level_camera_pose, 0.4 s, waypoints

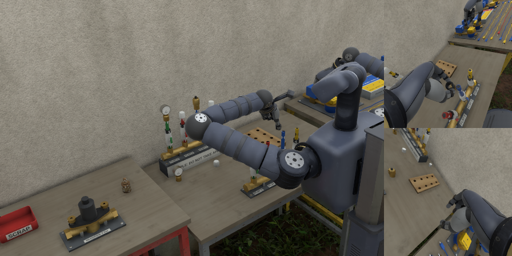R 546 919 1820, -1 100 0, -88 0 48, 23, tips 15 21 124, 15 73 126, 6 43 74, -10 40 66, -22 39 59. L 289 913 1544, 30 95 0, -5 2 -100, 10, tips 15 -29 124, 15 -63 125, 7 -45 63, -10 -42 56, -22 -42 51. Base. Camera 1173, -4 50 86, 100 8 0
R637730705499600500412500548023t500500500i500500500m500500500r500500500l500500500 L572728636530595500495502400010t500500500i500500500m500500500r500500500l500500500 B500500500

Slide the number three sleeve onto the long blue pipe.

Rm500500499 L577730636530595500495502400000t501487497i502512496r500501501
